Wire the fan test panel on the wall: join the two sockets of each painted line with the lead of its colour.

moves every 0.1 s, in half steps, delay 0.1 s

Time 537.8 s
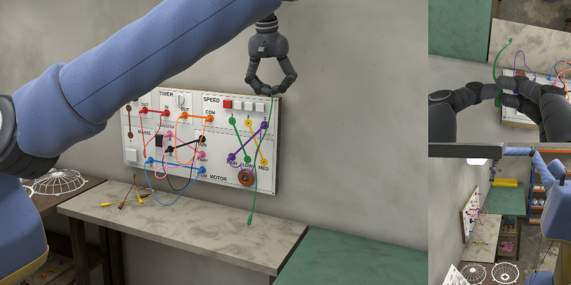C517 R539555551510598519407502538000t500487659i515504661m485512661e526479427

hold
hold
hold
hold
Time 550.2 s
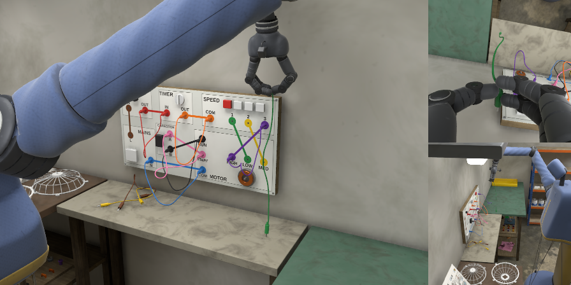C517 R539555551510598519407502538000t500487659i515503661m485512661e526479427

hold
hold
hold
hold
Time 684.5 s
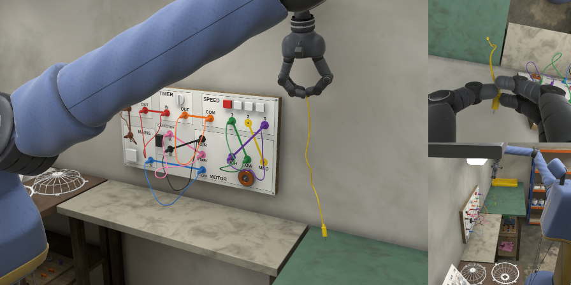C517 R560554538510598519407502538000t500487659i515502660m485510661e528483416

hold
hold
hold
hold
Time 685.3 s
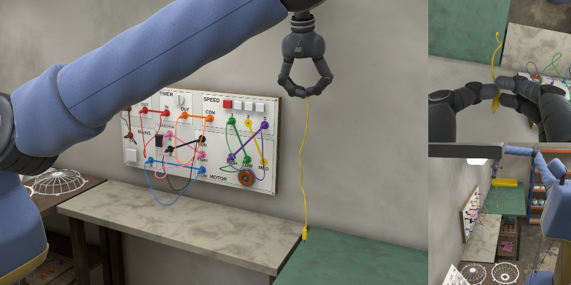C517 R560554538510598519407502538000t500487659i515502660m485510661e528483416

hold
hold
hold
hold
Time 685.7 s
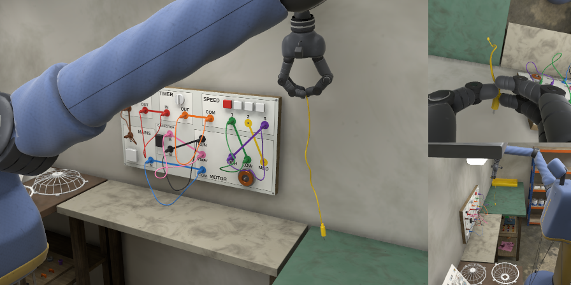C517 R560554538510598519407502538000t500487659i515502660m485510661e528483416

hold
hold
hold
hold
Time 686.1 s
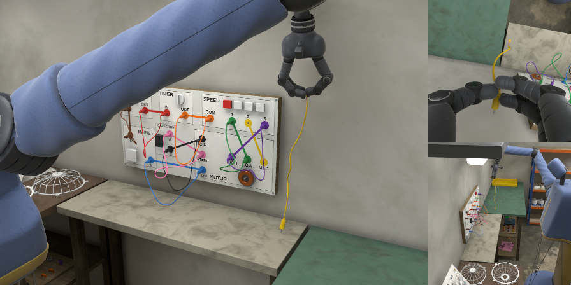C517 R560554538510598519407502538000t500487659i515502660m485510661e528483416

hold
hold
hold
hold
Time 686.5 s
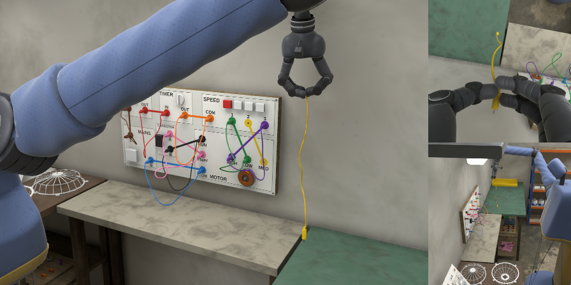C517 R560554538510598519407502538000t500487659i515502660m485510661e528483416

hold
hold
hold
hold
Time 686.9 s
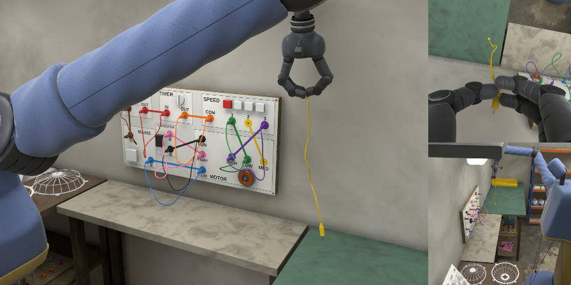C517 R560554538510598519407502538000t500487659i515502660m485510661e528483416

hold
hold
hold
hold
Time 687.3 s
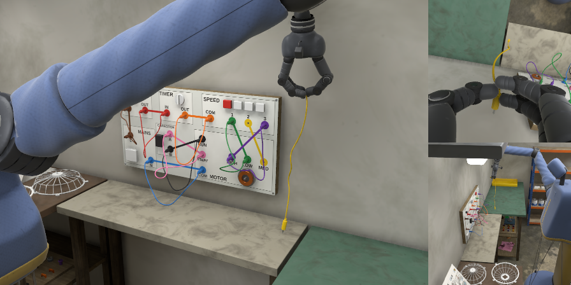C517 R560554538510598519407502538000t500487659i515502660m485510661e528483416

hold
hold
hold
hold
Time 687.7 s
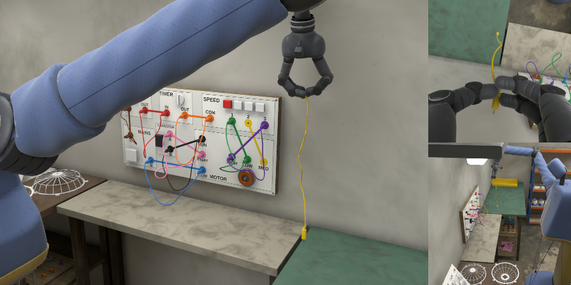C517 R560554538510598519407502538000t500487659i515502660m485510661e528483416

hold
hold
hold
hold
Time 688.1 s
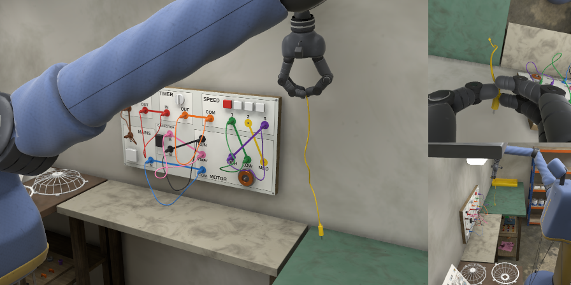C517 R560554538510598519407502538000t500487659i515502660m485510661e528483416

hold
hold
hold
hold
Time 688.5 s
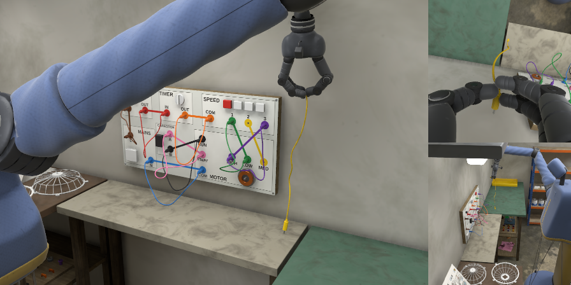C517 R560554538510598519407502538000t500487659i515502660m485510661e528483416

hold
hold
hold
hold
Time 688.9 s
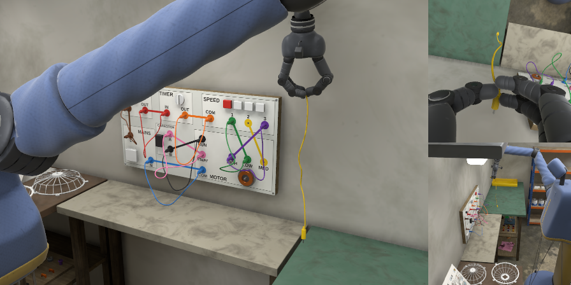C517 R560554538510598519407502538000t500487659i515502660m485510661e528483416

hold
hold
hold
hold
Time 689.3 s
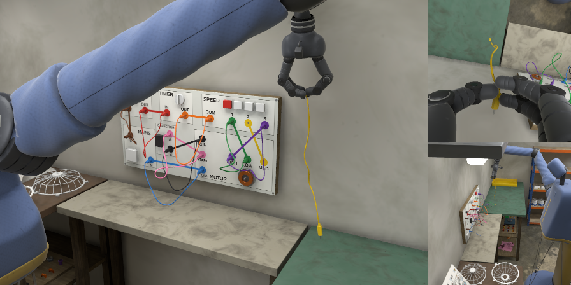C517 R560554538510598519407502538000t500487659i515502660m485510661e528483416

hold
hold
hold
hold
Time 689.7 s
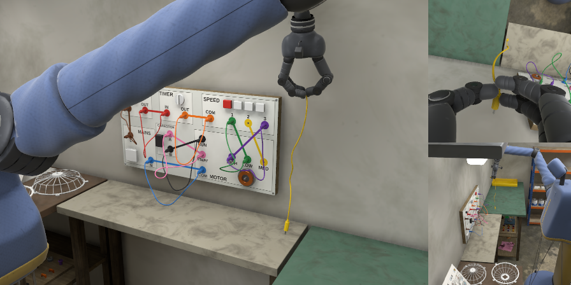C517 R560554538510598519407502538000t500487659i515502660m485510661e528483416

hold
hold
hold
hold
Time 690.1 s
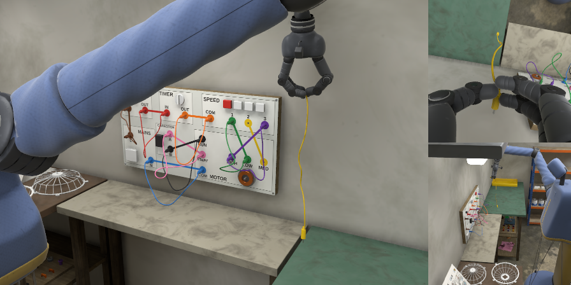C517 R560554538510598519407502538000t500487659i515502660m485510661e528483416

hold
hold
hold
hold
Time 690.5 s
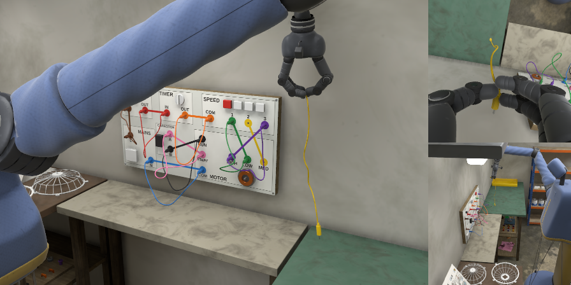C517 R560554538510598519407502538000t500487659i515502660m485510661e528483416

hold
hold
hold
hold
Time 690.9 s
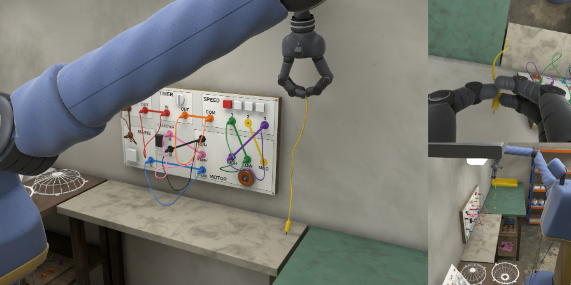C517 R560554538510598519407502538000t500487659i515502660m485510661e528483416

hold
hold
hold
hold
